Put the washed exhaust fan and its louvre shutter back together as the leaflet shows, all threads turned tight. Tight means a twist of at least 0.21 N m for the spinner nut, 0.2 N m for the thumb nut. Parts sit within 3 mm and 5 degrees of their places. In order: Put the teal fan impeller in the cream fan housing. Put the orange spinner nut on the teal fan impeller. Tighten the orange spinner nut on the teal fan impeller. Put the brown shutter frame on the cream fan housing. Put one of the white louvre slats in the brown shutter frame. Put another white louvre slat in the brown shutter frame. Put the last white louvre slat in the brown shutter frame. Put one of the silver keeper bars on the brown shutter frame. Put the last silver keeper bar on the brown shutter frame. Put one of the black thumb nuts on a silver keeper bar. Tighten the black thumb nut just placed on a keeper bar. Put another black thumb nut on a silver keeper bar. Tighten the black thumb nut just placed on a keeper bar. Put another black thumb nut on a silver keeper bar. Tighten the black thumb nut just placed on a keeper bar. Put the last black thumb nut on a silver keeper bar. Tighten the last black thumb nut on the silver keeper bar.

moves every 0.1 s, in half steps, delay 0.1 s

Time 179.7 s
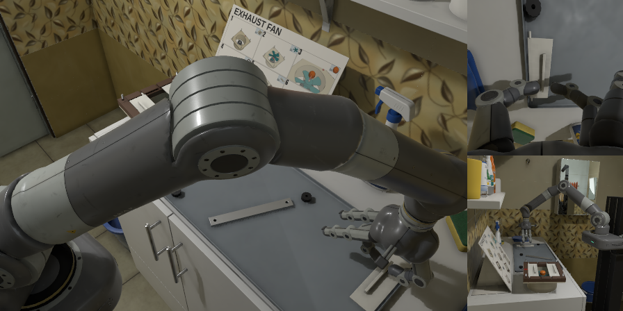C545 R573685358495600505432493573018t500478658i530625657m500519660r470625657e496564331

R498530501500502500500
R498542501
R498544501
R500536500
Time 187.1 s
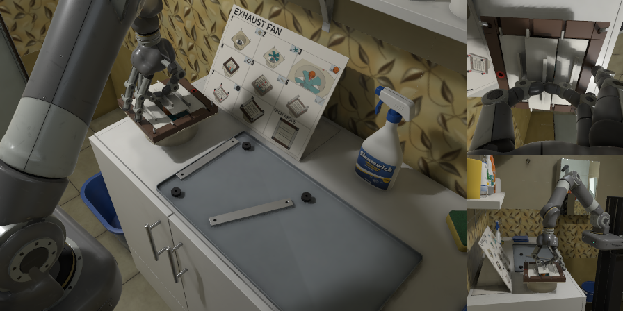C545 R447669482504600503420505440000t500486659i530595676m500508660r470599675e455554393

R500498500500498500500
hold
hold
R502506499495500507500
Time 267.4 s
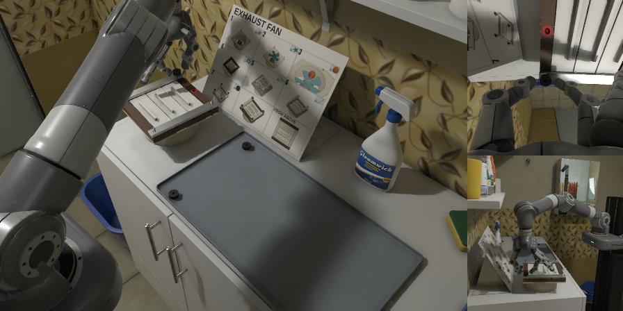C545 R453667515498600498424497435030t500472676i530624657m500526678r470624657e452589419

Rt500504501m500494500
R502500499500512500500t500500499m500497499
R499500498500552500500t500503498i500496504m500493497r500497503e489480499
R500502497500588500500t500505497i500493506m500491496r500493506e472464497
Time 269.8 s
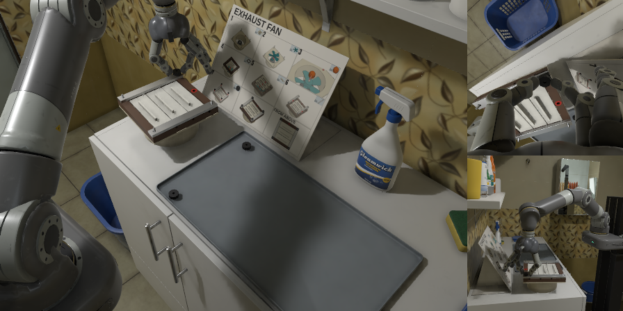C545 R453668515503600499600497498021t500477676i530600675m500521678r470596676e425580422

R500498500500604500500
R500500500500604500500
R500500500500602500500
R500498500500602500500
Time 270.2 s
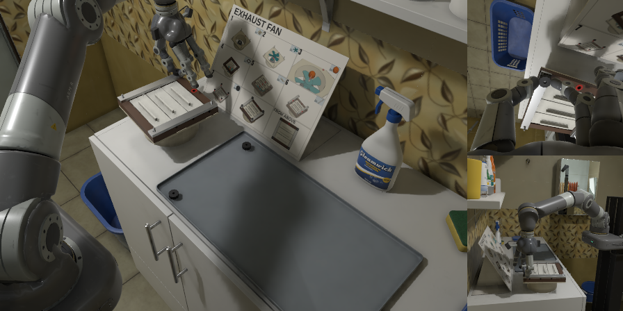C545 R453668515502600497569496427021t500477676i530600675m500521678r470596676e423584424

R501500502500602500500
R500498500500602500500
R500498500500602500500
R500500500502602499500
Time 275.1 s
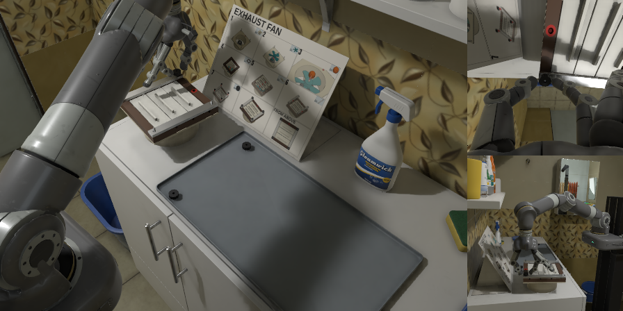C545 R453667515497600498427497432023t500476676i530621660m500523678r470622660e452587419

R502500499500508500500t500501500m500498499
R502500499500544500500t500503499i500502498m500494498r500501499
R500502500500578500500t500505498i500497502m500491496r500497503e487484500
R499500498500592500500i500493506m500491497r500493506e470470501
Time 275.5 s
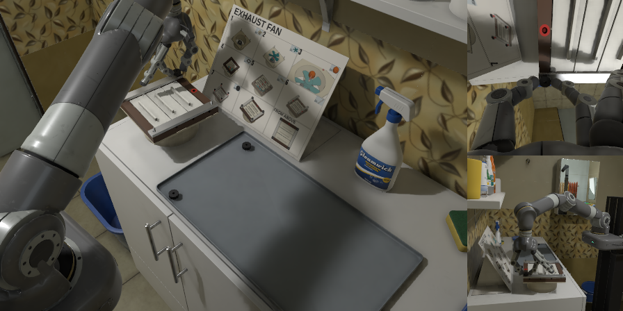C545 R453668515497600499409496458021t500477675i530620661m500521678r470621661e451586418

R500498500500594500500t500505498i500492506r500491507e464468501
R500498500500596500500i500494504r500491507
R502500499500594500500i500495503r500493505
R502500499500594500500i500494504r500495503
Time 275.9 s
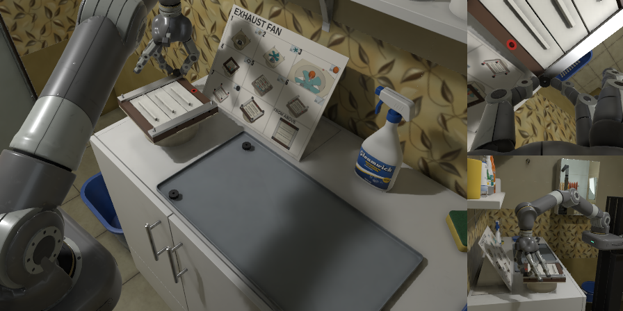C545 R453668515497600500402497520020t500477675i530611668m500520678r470612667e446581418

R500498500500594500500t500505499i500493504
R500498500500594500500i500493504r500497502
R502498499500594500500r500494503
R502500499502594499500i500495502
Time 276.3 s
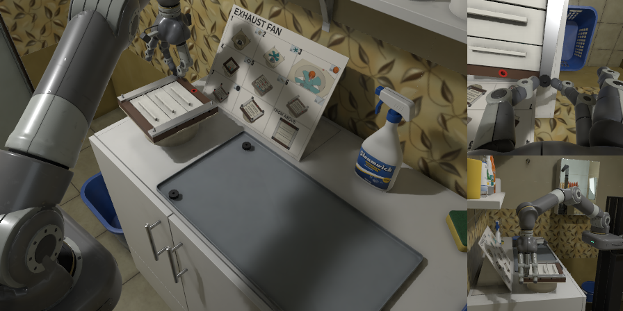C545 R453668515498600503448497585020t500477675i530603673m500521678r470607671e442578418

R499500498502598499500
R500498500500598500500i500495502r500495502
R500500500500598500500i500495502r500495503
R500500500500600500500r500494503
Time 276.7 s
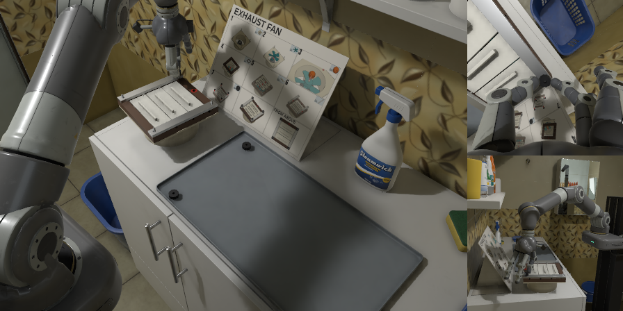C545 R453668515501600503520497598020t500477676i530597675m500520678r470599674e438576418

R499500498500598500500
R500500500500598500500
R500500500500600500500
R500500500500600500500
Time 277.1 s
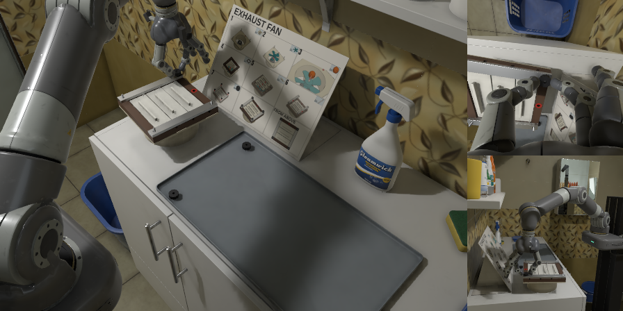C545 R453668515503600501582497557020t500477676i530595676m500521678r470596676e433577420

R500500500502598499500
R500500500502598499500
R500500500500598500500
R500500500500572500500
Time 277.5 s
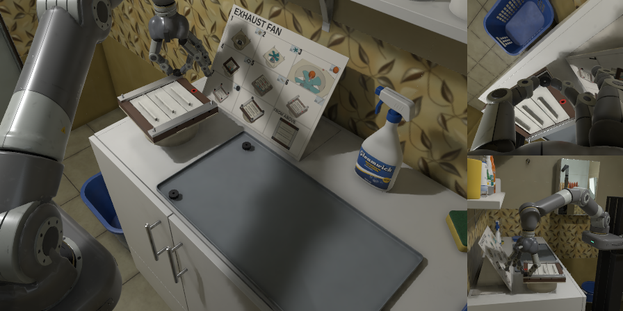C545 R453668515503600499599497484020t500477676i530595676m500521678r470596676e429579421

R500500500500532500500
hold
hold
Rt500504499m500494499r500499500
Rt500501500m500498500r500499500
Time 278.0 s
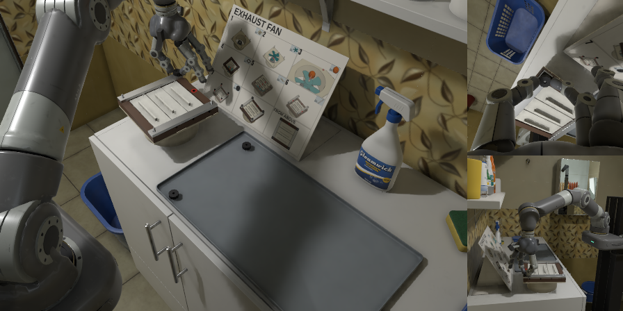C545 R453668515503600499596497471021t500477676i530595676m500521678r470594676e428580422

Rt500499500m500501500r500501500
Rt500497500m500502500r500501500
Rt500496500m500503500
Rt500496500m500503500
hold
Ri500514493m500502500r500514492
Rt500499500i500517491r500517490
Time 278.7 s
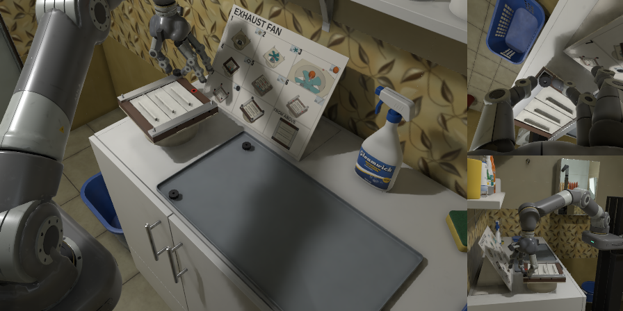C545 R453668515503600499596497471029t500472676i530595676m500525678r470596676e428580422

Ri500517490r500517490
Ri500516489m500501500r500516489
R500502500499500496500i500514490r500513490
R500506500499500493500t500505500i500511491m500494500r500510492
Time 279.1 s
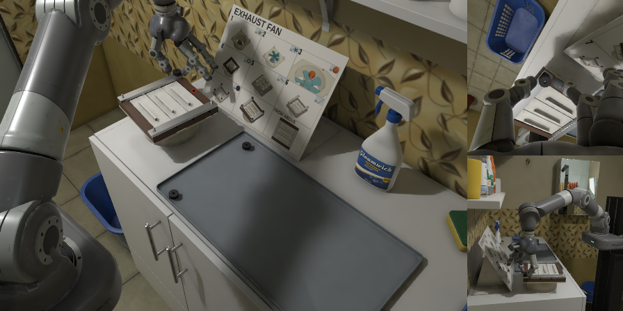C545 R453668515504600499596496471031t500472676i530617664m500526678r470617663e428580422

R497504500499500496500
Rt500505500
Rt500505500m500499499
R500500500t500501500m500496499
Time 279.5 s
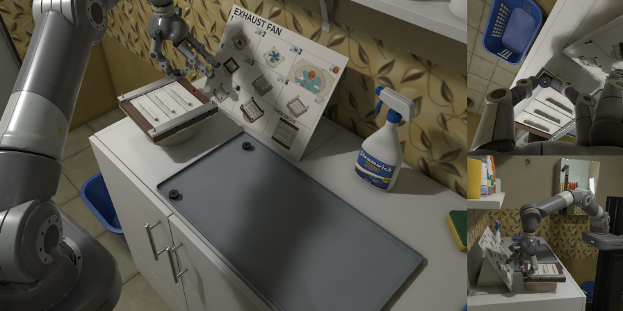C545 R453668515506600498595493471023t500476676i530621661m500522679r470623658e427580422

Rt500510496i500502498m500483493r500499501
Rt500518492i500499501m500469486r500495504
Rt500523490i500495504m500463482r500491507
Ri500493505r500491507
R500500500i500493505r500492506
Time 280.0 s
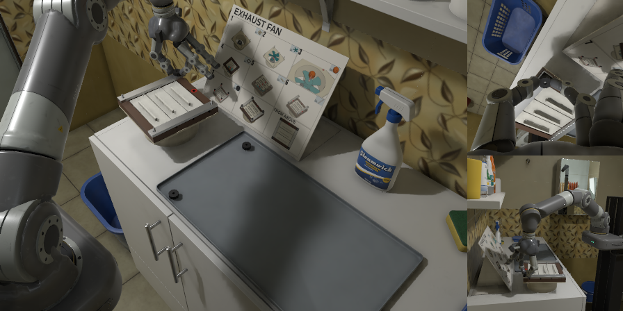C545 R453669515506600498595493471019t500478675i530617664m500520678r470617663e427580422

R500502500500502500500i500493505r500492505
R500502500499516498500i500492505r500492505
R500502500499530498500r500492505
R500502500500534500500i500495503r500492505
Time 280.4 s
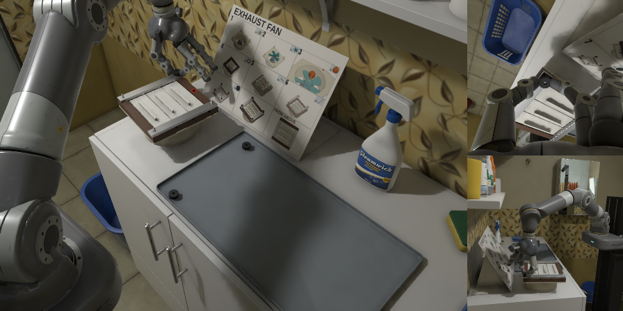C545 R453669515507600497593493463018t500478675i530607670m500520678r470608669e426582423

R500500500500534500500i500495503r500492505
R500500500500534500500
R500502500500534500500
R500500500500534500500
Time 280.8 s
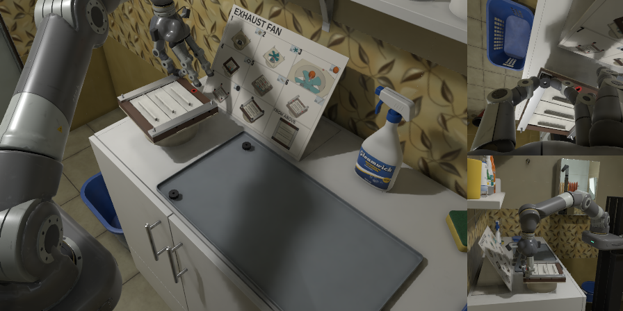C545 R453669515506600496580493441018t500478675i530602674m500520678r470600675e426584424

R500500500500536500500
R500502500500536500500
R500500500500534500500
R500500500500534500500
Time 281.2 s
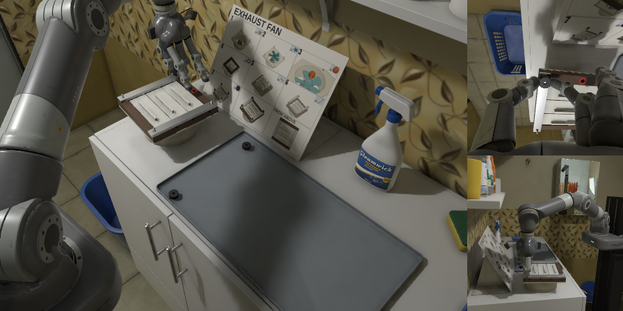C545 R453669515504600494562493422018t500478675i530601674m500520678r470599675e426586425

R500502500500534500500
R500500500500534500500
R501500502500534500500
R500500500500534500500
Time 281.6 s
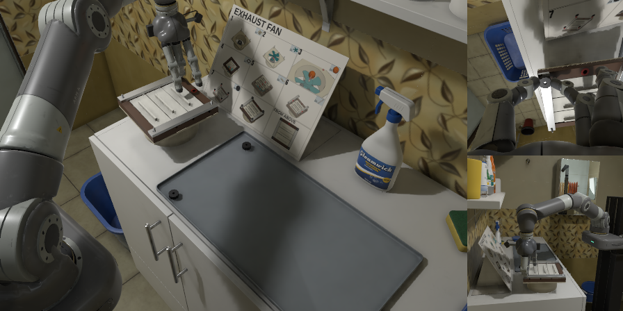C545 R453669515503600494540493409019t500478675i530601674m500520678r470599675e426588425

R500500500500532500500
R500502500500520500500
hold
hold
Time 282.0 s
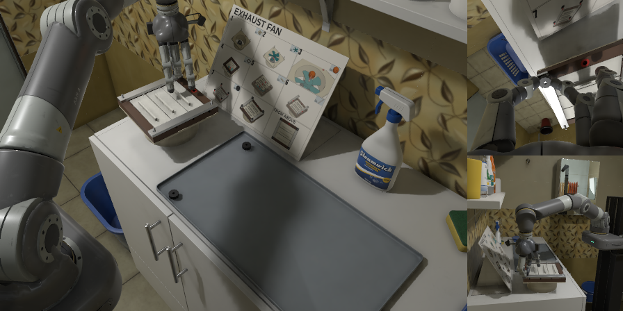C545 R453669515502600493523493403019t500478675i530601674m500520678r470599675e426589426

hold
R503500500500516500500
R503500500500530500500
R503500500500534500500
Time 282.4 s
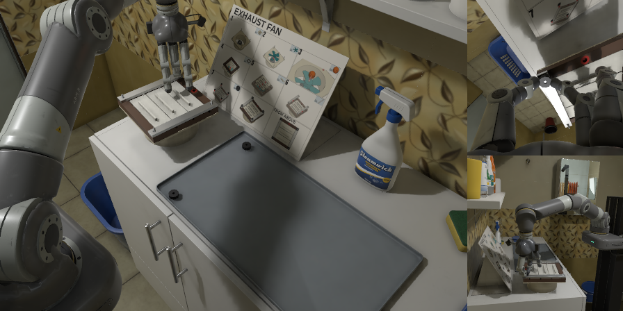C545 R453669515501600493512493401018t500478675i530601674m500520678r470599675e426589426

R503500500500532500500
R503500500500520500500
R503500500500508500500
hold
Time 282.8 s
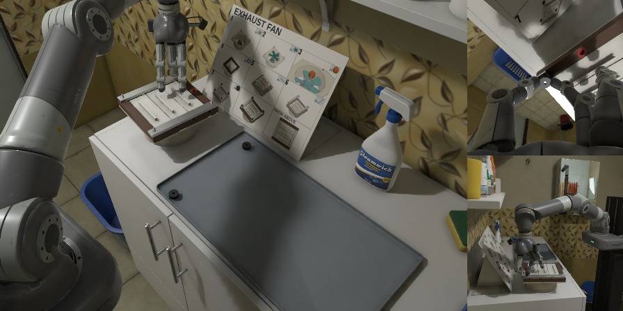C545 R453669515500600493497493400018t500478675i530601674m500520678r470599675e426590426

hold
Rt500511496m500481493
Rt500499500m500499500
Rt500498500m500501500
R500502500t500497500m500502500
Rt500497500m500503500
Rt500496500m500503500
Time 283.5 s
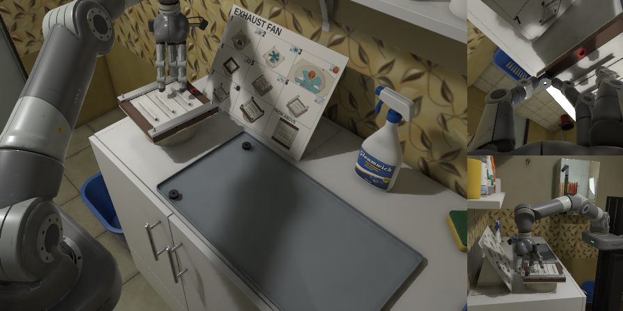C545 R453669515500600493497493400025t500474675i530601674m500523678r470599675e426590426

Rt500497500m500503500
Ri500509495m500503500r500510494
Ri500513491r500515491
Ri500512492r500519487
R500498500500492500500t500498500i500507495m500502499
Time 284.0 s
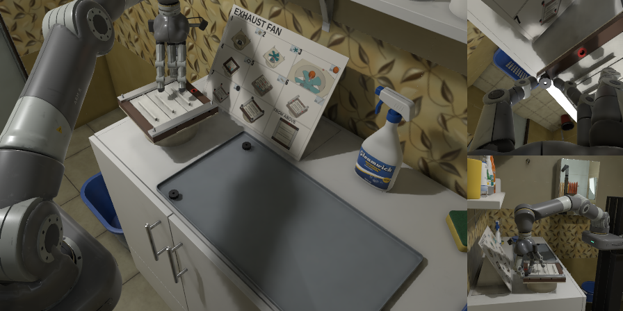C545 R453669515500600493497493400031t500472676i530610669m500527678r470612667e426590426

R500498500500480500500i500515488r500510492
R500498500502470499500i500513489m500501500r500508494
R499500498503464500500i500508493
R499498498501462502500i500504497
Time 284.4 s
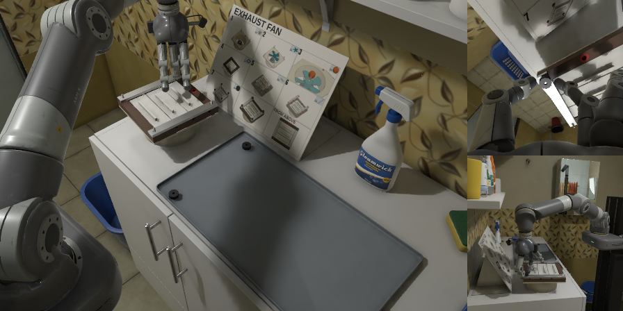C545 R453669516501600494518494402034t500470676i530623659m500528678r470624658e426588425

R502498499500464500500t500499500r500501499
R500498500500464500500r500502498
R499498498500464500500
R500498500500464500500i500501499
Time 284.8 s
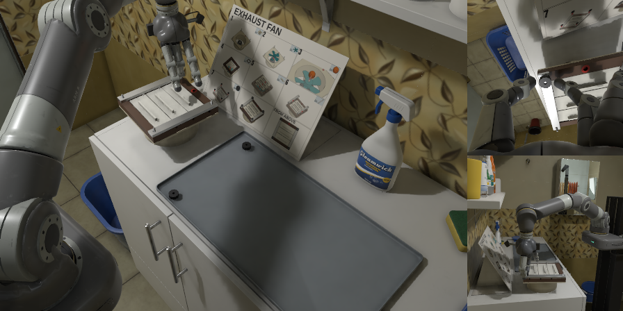C545 R453668515503600495545494411035t500470676i530624658m500528678r470623659e426586425

R500500500500464500500r500503497
R500500500500464500500
R500498497500464500500
R500498497502464499500
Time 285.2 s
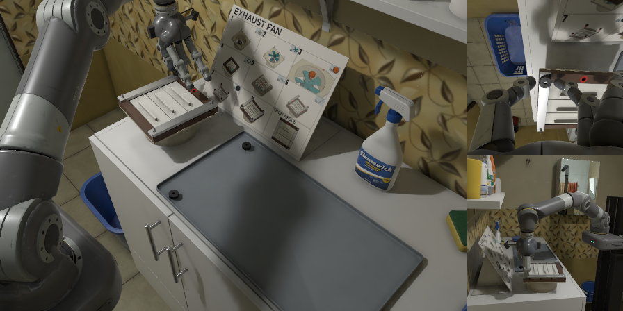C545 R453668515504600495568494427035t500470676i530623658m500528678r470622659e426584424

R500498500500464500500
R497498500500464500500
R500500500500464500500
R500498500500464500500
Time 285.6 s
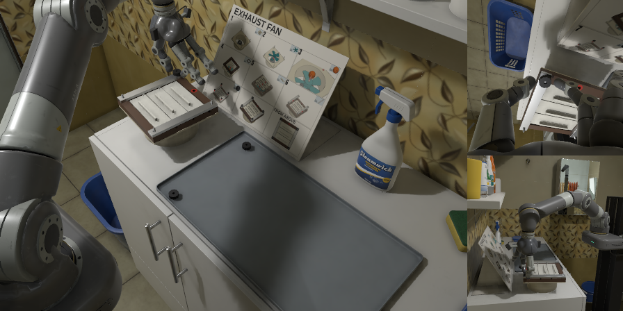C545 R453668515505600497584494446035t500470676i530623658m500528678r470622659e426582423

R502498499499468498500
R500500500499472498500
R497500500500478500500
R499498498500488500500
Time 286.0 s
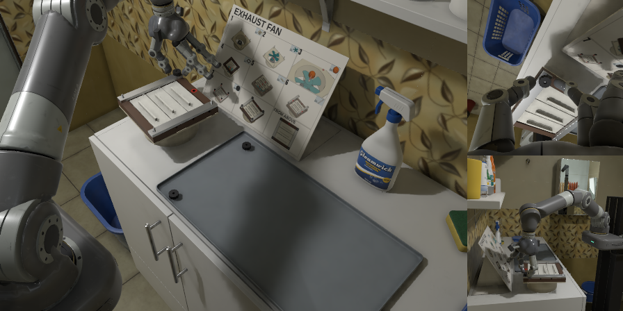C545 R453668515507600498595493469035t500470676i530623658m500528678r470622659e426581422

R502498499500496500500
hold
R500502500500500500500
hold
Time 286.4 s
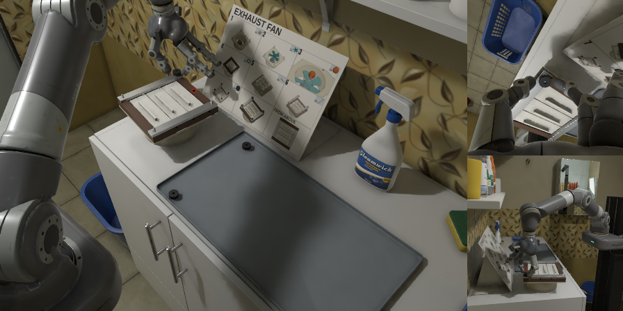C545 R453668515507600498595493471035t500470676i530623658m500528678r470622659e426580422

hold
R502504499
R502506499t500504500m500495500r500502498
hold
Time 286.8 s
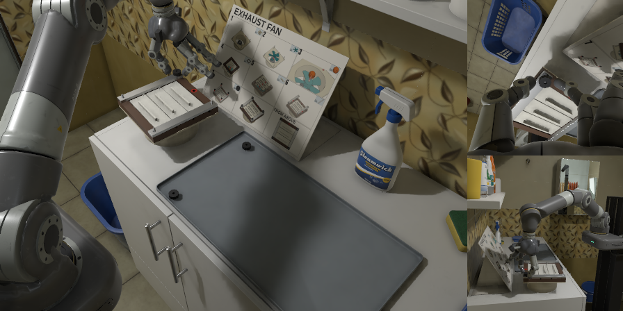C545 R453669515507600498595493471034t500470676i530623658m500527678r470622659e426581422

Rt500504500m500495500
Rt500504500m500494500r500503497
Rt500504500m500495500
Rt500504501m500494500
Rt500501500m500497499
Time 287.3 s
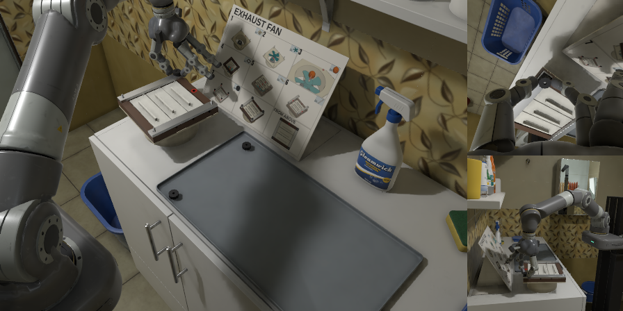C545 R453669515507600498595493471023t500475676i530623658m500521679r470621660e426581422

Rt500508497i500499501m500485494r500502498
Rt500517493i500496504m500472487r500498501
Rt500523490i500492507m500464481r500495504
Ri500491507m500465482r500493505
R500500500i500492506m500464482r500495504
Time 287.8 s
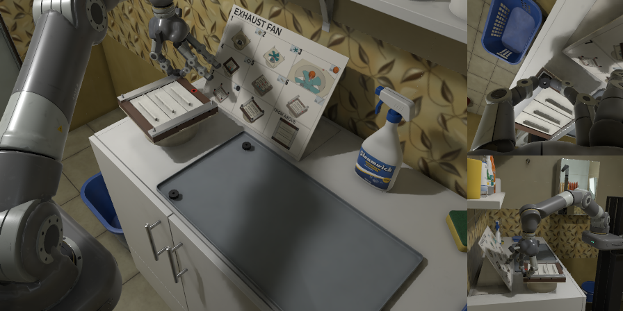C545 R453669515507600498595493471019t500477675i530618663m500519678r470614666e426581422

R500500500500508500500t500522491i500492506r500497502
R498500501500522500500i500492505r500499500
R498500501500530500500i500493505
R498500501500532500500i500497502r500501499
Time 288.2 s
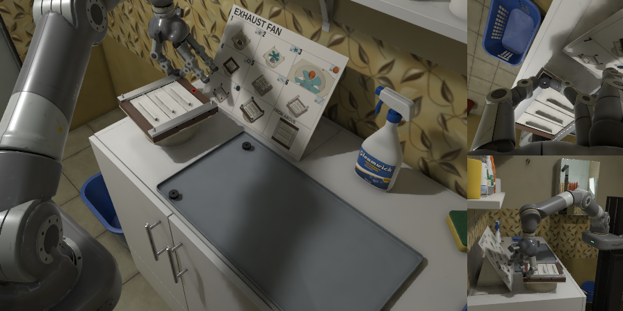C545 R453669515506600497592493460018t500477675i530608670m500519678r470606672e426582423

R500500500500534500500i500496502
R500500500500534500500i500501500
R500500500500534500500
R500500500500536500500
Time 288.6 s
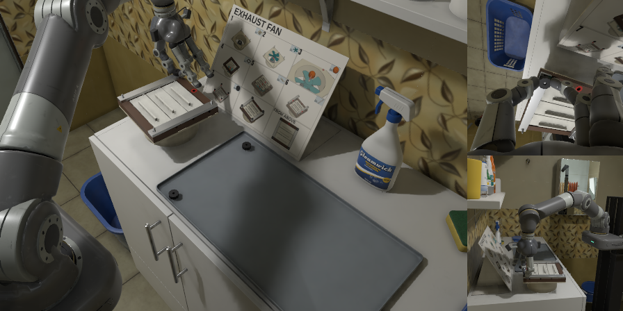C545 R453669515506600496579493439018t500478675i530603674m500519678r470603673e426584424

R500500500500528500500
hold
R500500500500504500500
hold
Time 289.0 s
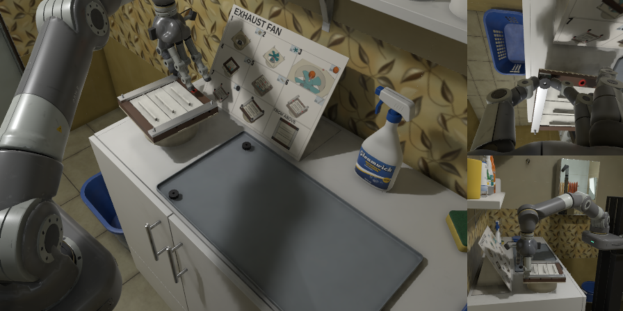C545 R453669515505600495569493428018t500478675i530607671m500519678r470603673e426585424

hold
R500500500500512500500
R500500500500522500500
R500500500500524500500
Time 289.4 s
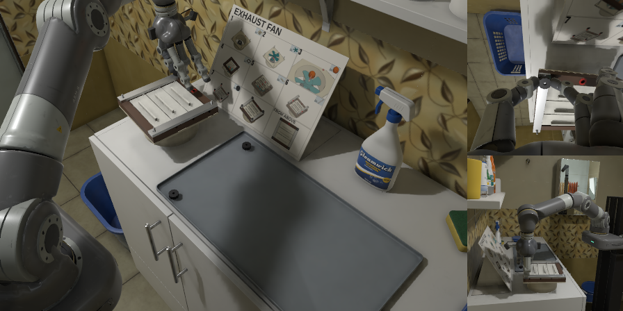C545 R453669515504600495563493423018t500477675i530607671m500519678r470603673e426586425

R500500500500522500500
R500500500500516500500
hold
hold
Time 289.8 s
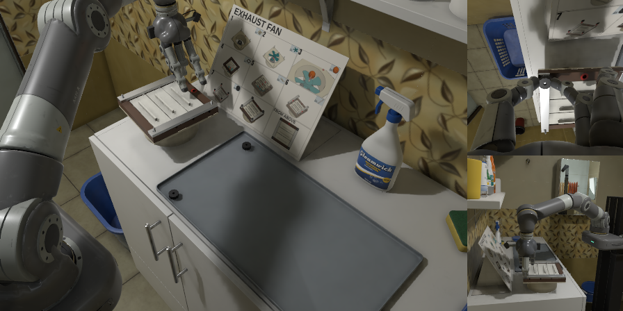C545 R453669515504600494555493417018t500477675i530607671m500519678r470603673e426587425

Rt500516493m500473488r500504498
Rt500506498i500501500m500490497r500501499
Rt500499500m500501500r500501500
Rt500498500m500502500r500499501
Rt500497500m500503500r500496503
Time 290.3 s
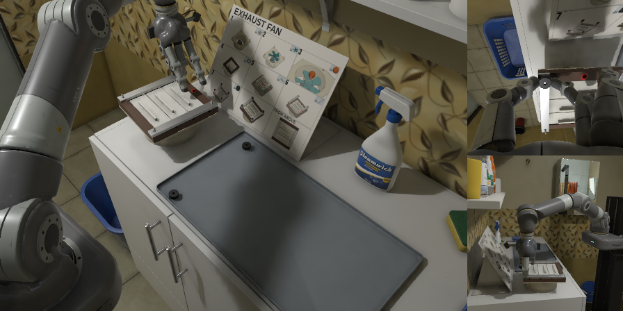C545 R453669515504600494555493417022t500476675i530607671m500521678r470604673e426587425

Rt500496500i500499501m500503500
R500500500t500493500i500508494m500506499r500510493
Rt500495501i500512491m500505500r500510493
Rt500497501i500508494r500518487
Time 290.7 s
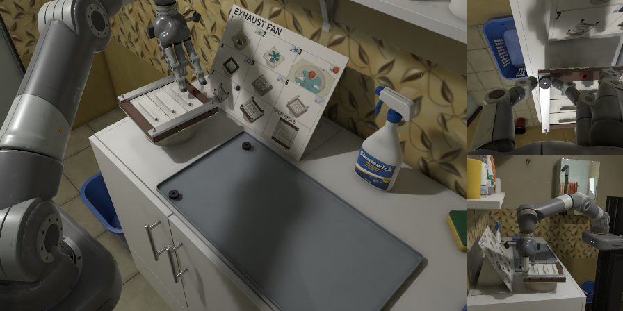C545 R453669515504600494555493417031t500471675i530610669m500526678r470603673e426587425

Ri500507495r500513491
Ri500511491
Ri500509492r500514489
Ri500505495r500509492
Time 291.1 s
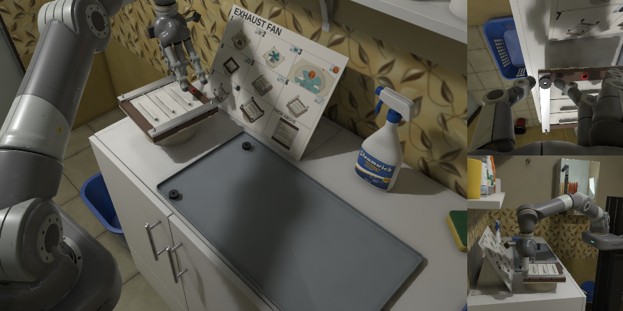C545 R453669516504600494555493417035t500469676i530619662m500528678r470617664e426587425

Ri500504496
hold
R500496500
R500472500
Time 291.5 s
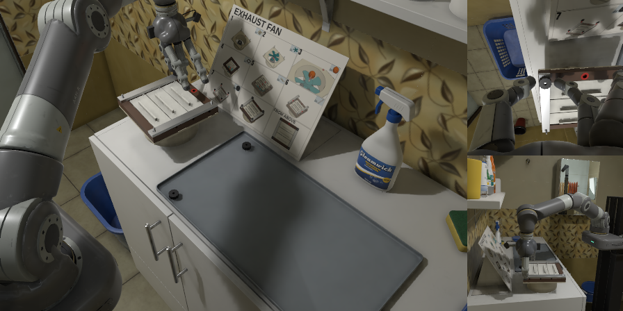C545 R453669515504600494555493417035t500469676i530624657m500528678r470624657e426587425

R503444495502498499500
R512432477504494499500
R520434458507490499500
R528452446510486497500e495394440
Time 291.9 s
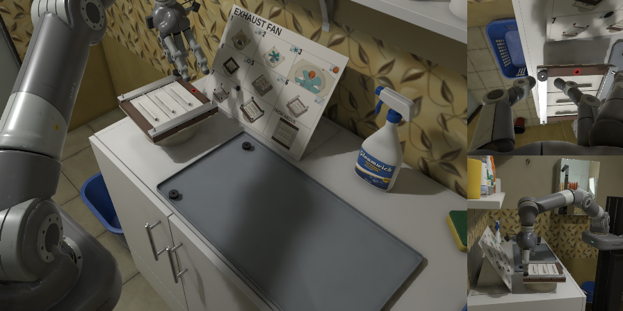C545 R454660514504600496556494418035t500469676i530625657m500528678r470624657e425579422

R532476438511484494500e498400434
R532494435511482494500
R537498429513480494500
R545498415515478493500
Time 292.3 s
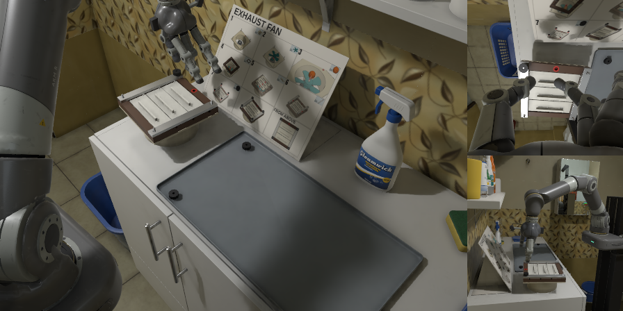C545 R462653499508599507567500426035t500469676i530625657m500528678r470624657e425553404

R550498403514478491500
R550500400512476490500
R552504402508476488500
R551504404506476488500
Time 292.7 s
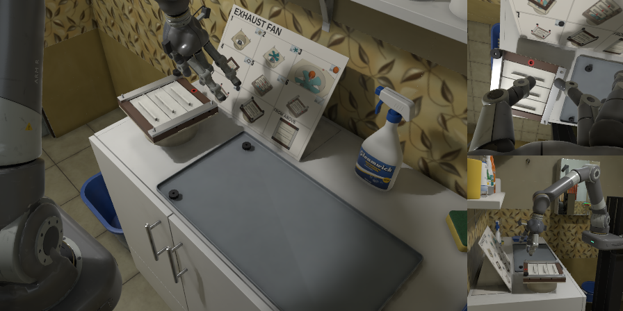C545 R472653481512598518578502438035t500469676i530625657m500528678r470624657e427541389

R551504404504476489500
R551504404502476490500
R553506403498476488500
R553508403497478487500
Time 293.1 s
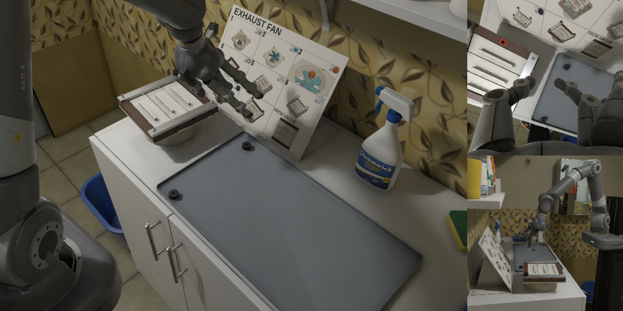C545 R485654458516595526590496456035t500469676i530625657m500528678r470624657e430531370

R551508404496478488500
R551508404492478491500
R554508405490478490500
R553510406488478489500
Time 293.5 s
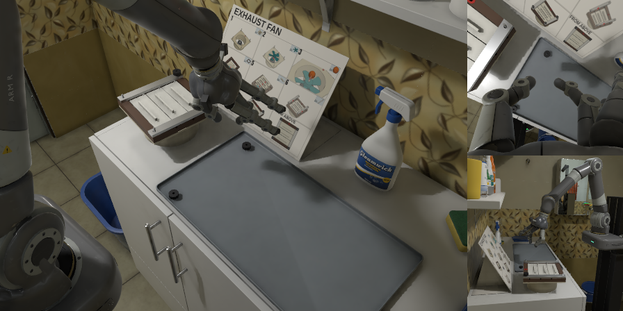C545 R495656439520595526595488471035t500469676i530625657m500528678r470624657e432528362

R550510406488478489500
R551510404487478490500
R553510406485478491500
R554512408485478491500
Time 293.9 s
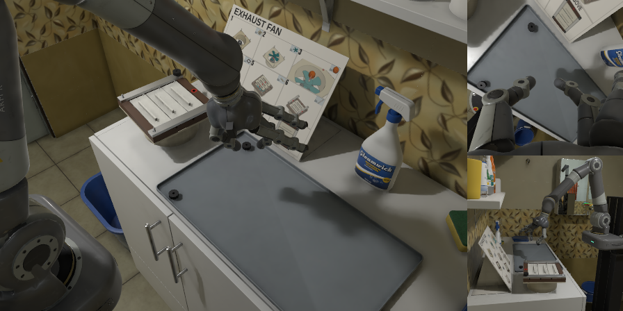C545 R508658416524595521597478492035t500469676i530625657m500528678r470624657e435527354

R553512406487478493500
R551512404488478494500
R554514405487478497500
R554516408486476499500
